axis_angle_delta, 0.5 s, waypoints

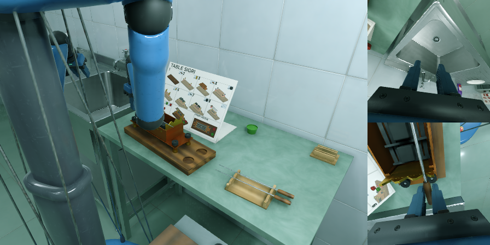R 431 61 142, 7 14 -99, -90 44 0, 18. L 418 316 275, 56 12 -82, -21 98 0, 36. Base. Camera -522 -521 704, 81 29 -51, 34 -94 0

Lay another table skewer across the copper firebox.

right position: 0.0 -0.5 2.8; rotation: 0.21 -0.29 -0.93 1.5; gripper: 1.9
left position: 0.0 0.0 0.0
base: 0.0 0.0 0.0
